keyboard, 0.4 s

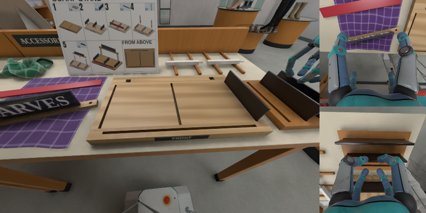R 416 166 276, 1 100 -1, -66 0 -75, 32, tips 0 -23 123, 23 0 123, 0 23 123, -23 0 123. L -366 17 210, 0 100 0, 64 0 77, 126, tips 0 73 123, 73 0 123, 0 -73 123, -73 0 123. Base. Head -5 47. Camera 268, 0 73 68, 100 0 0

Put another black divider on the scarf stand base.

R> a3 f42 s3 x1
